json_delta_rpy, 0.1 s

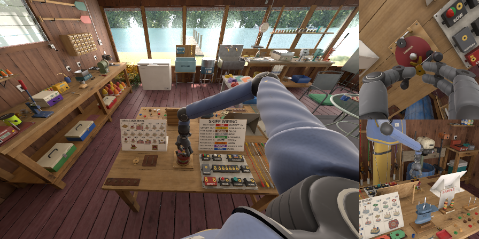R 650 -272 142, -1 0 -100, -92 -40 0, 13, tips 0 -18 158, 15 16 159, -15 17 160. Base. Camera 138 -39 936, 72 -28 -63, -37 -93 0

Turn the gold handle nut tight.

{"arm": {"rotation": {"roll": 0.1, "pitch": 0.1, "yaw": -9.1}, "grip": 0.00, "middle": {"middle_x": 0.0, "middle_y": -1.0, "middle_z": -0.3}}}
